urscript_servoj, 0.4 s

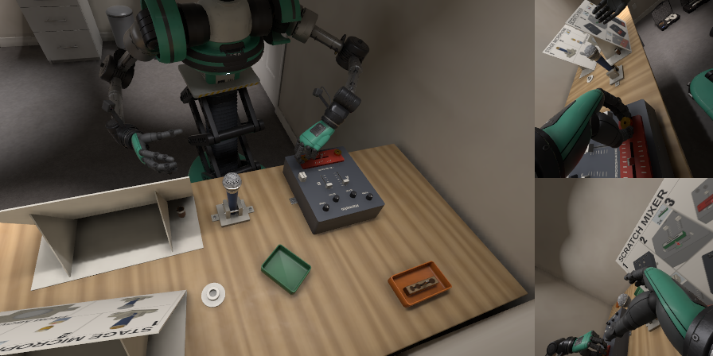R joints -37 26 32 128 142 -32 -3, 392 -299 213, 45 88 16, 89 -46 1, 96, tips 15 -12 123, 21 106 124, 4 106 125, -13 107 122, -28 104 102. L joints 73 47 -70 99 96 -63 -41, 490 85 102, 1 0 -100, -10 100 0, 16, tips 16 -30 124, 24 -60 125, 6 -63 125, -10 -42 56, -22 -41 51. Torso joints 218. Base. Camera 979 -385 744, -54 37 -76, 48 87 8
servoj([-0.6456, 0.4577, 0.5654, 2.2288, 2.4710, -0.5587, -0.0585]) # right
rq_move(0) # right
set_thumb([0.015, -0.012, 0.123]) # right
set_index([0.021, 0.106, 0.124]) # right
set_middle([0.004, 0.106, 0.125]) # right
set_ring([-0.013, 0.107, 0.122]) # right
set_little([-0.028, 0.104, 0.102]) # right
servoj([1.2747, 0.8243, -1.2209, 1.7324, 1.6736, -1.1077, -0.7144]) # left
rq_move(213) # left
set_thumb([0.016, -0.030, 0.124]) # left
set_index([0.024, -0.060, 0.125]) # left
set_middle([0.006, -0.063, 0.125]) # left
set_ring([-0.010, -0.042, 0.056]) # left
set_little([-0.022, -0.041, 0.051]) # left
set_torso([0.218])
set_base([0.000, 0.000, 0.0000])

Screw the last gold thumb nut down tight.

servoj([-0.6421, 0.4582, 0.5609, 2.2224, 2.4705, -0.5606, -0.0611]) # right
servoj([1.3827, 0.5276, -1.2652, 1.2887, 1.8979, -1.6238, -1.5935]) # left
rq_move(252) # left
set_thumb([0.014, -0.046, 0.119]) # left
set_index([0.022, -0.052, 0.123]) # left
set_middle([0.006, -0.054, 0.122]) # left
set_little([-0.021, -0.041, 0.052]) # left
set_torso([0.219])
set_base([0.000, 0.000, 0.0002])
